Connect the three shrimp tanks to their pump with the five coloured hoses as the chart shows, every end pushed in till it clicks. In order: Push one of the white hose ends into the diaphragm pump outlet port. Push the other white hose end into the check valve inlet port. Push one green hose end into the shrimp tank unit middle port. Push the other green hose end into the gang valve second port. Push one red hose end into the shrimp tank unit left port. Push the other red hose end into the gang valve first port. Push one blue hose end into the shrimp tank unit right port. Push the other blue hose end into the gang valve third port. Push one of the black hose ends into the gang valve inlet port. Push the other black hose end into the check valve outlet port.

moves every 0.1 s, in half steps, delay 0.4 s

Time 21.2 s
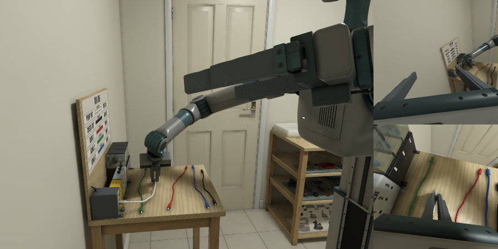C513 R458625511487585551597500525011e514545544 L506508345422523559562516576128e585571292

R474474417500416500500e493466507
R472484413500416500500
R474492412500416500500
R475496410499416499500
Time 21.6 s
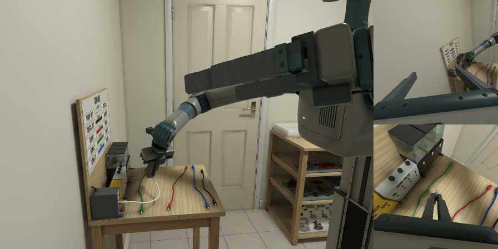C513 R454617501468585542580500560011e514540546 L507508345422523559562516576128e585571292

R477500415497418500500
R479508420497424500500
R482518429499436501500e496496496
R483528439499452501500e489500483
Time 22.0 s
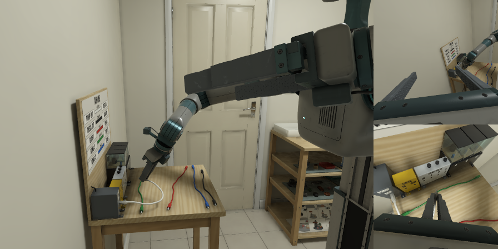C513 R449614484451585519534499594011e513535547 L507508345422523559562516576128e585571292

R481530451499468501500e486508474
R478522468
R479512484500494500500
R483502494
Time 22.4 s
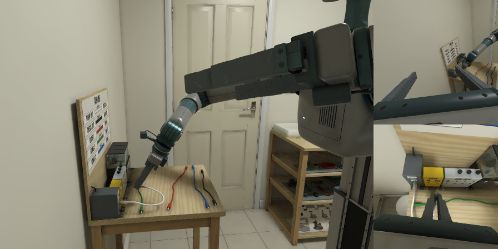C513 R446616472447585499498500600011e513534548 L507507345422523559562516576128e585571292

R490500498
hold
hold
hold
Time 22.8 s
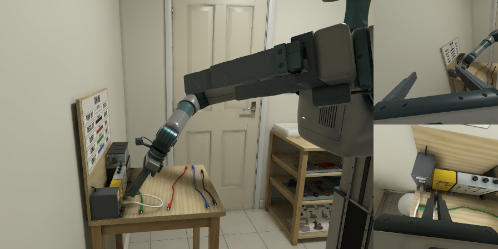C513 R442620466448585493487500599011e511535544 L506508345422523559562516577128e585571292

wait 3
R503498503
hold
hold
R499498501
R496498501
R492498500
R487496498
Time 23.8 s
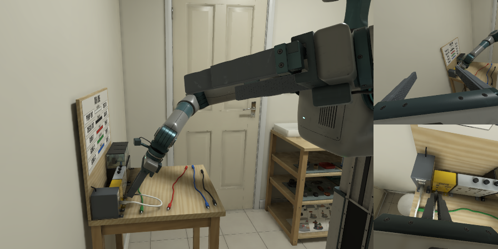C513 R441620466447585494487500599011e510535543 L507508345422523559562516576128e585571292

R482496498
R473498498499500501500
R465498498498500504500
R453500497500500508500
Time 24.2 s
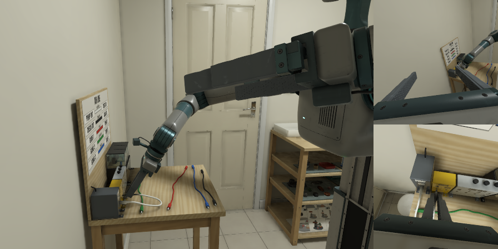C513 R440620466448585494487500599011e510535543 L507508345422523559562516576128e585571292

R455500496
R459500498
R472498499498500507500
R487498501497500506500
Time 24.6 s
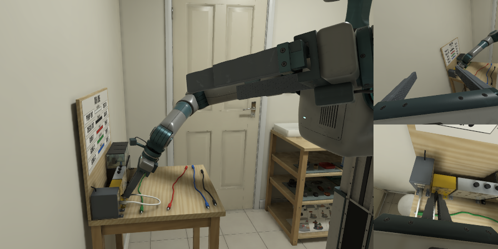C513 R437620466449586493487500599011e509535541 L508507345422523559562516576128e585571292

R500496503498500504500e504494510
R508496503
R507496502499500501500
R507496502
